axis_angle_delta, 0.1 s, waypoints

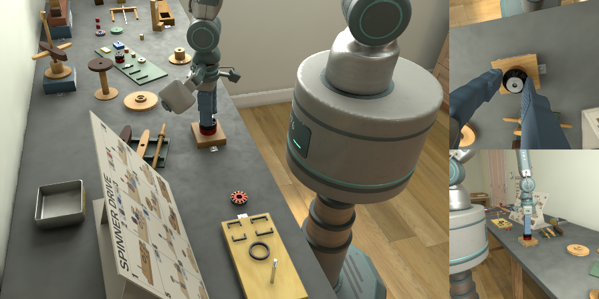R 384 -87 69, -1 0 -100, 36 93 0, 38. Base. Camera 501 797 704, -14 -76 -64, -99 17 2

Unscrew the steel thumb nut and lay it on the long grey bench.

position: 0.9 -0.8 -0.1; rotation: 0.00 0.00 -1.00 42.8
base: 0.1 0.0 0.0
